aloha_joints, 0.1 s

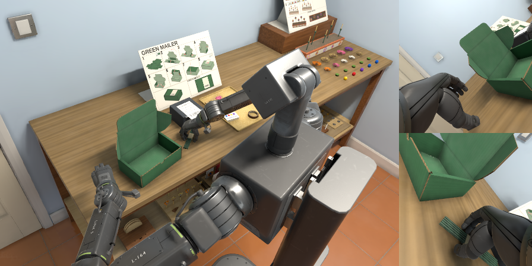R joints 79 55 -110 103 48 -32 46, 528 -203 812, 1 1 -100, 89 45 1, 31, tips 12 15 104, 18 59 105, 3 58 105, -11 56 103, -23 62 92. L joints 33 74 -55 124 11 -26 62, 506 225 923, 46 -20 -87, -79 35 -50, 53, tips 12 -6 104, 18 -73 105, 3 -72 105, -10 -72 103, -23 -74 92. Torso joints 708. Base. Camera -147 551 1770, 47 -57 -67, -74 -67 5
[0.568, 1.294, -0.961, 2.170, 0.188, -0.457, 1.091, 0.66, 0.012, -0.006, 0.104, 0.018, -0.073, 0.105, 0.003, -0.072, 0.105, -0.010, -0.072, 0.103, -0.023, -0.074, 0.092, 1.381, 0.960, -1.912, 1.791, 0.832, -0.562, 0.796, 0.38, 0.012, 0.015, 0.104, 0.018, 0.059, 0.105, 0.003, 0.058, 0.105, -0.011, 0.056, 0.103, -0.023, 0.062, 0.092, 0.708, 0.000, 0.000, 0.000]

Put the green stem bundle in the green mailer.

[0.572, 1.293, -0.963, 2.169, 0.193, -0.458, 1.087, 0.67, 0.012, -0.006, 0.104, 0.017, -0.073, 0.105, 0.003, -0.073, 0.105, -0.010, -0.072, 0.103, -0.023, -0.074, 0.092, 1.370, 0.956, -1.909, 1.784, 0.816, -0.553, 0.806, 0.32, 0.013, 0.015, 0.104, 0.018, 0.055, 0.105, 0.003, 0.053, 0.105, -0.011, 0.050, 0.103, -0.023, 0.058, 0.092, 0.708, 0.000, 0.000, 0.000]
